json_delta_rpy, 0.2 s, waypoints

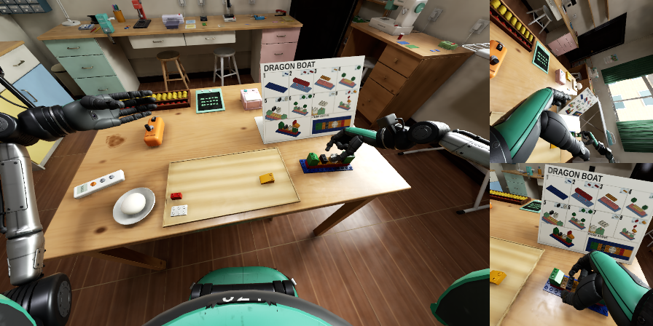R 493 -310 98, -7 46 -88, 100 6 -5, 19, tips 15 23 125, 15 70 125, 6 43 74, -10 40 65, -22 39 59. L 497 239 300, 0 -99 13, -93 5 37, 96, tips 15 12 123, 21 -106 124, 4 -106 125, -13 -107 122, -28 -104 102. Base. Head -2 44. Camera 141 -3 512, 61 -2 -79, -3 -100 0

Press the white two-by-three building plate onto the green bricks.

{"right": {"position": {"x": -29.2, "y": 94.0, "z": -8.5}, "rotation": {"roll": -2.0, "pitch": 0.0, "yaw": -0.7}, "grip": 0.00, "thumb": {"thumb_x": 0.5, "thumb_y": 11.9, "thumb_z": -2.5}, "index": {"index_x": 1.0, "index_y": -11.8, "index_z": -2.5}, "middle": {"middle_x": 0.3, "middle_y": 0.4, "middle_z": 0.0}, "ring": {"ring_x": 0.0, "ring_y": 0.1, "ring_z": -0.5}, "little": {"little_x": 0.1, "little_y": 0.4, "little_z": -0.7}}, "left": {"position": {"x": -0.3, "y": 0.2, "z": 0.2}}, "base": {"forward": 0.1, "left": -0.3, "turn_left": 0.0}, "head": {"pan": -0.5, "tilt": -0.2}}
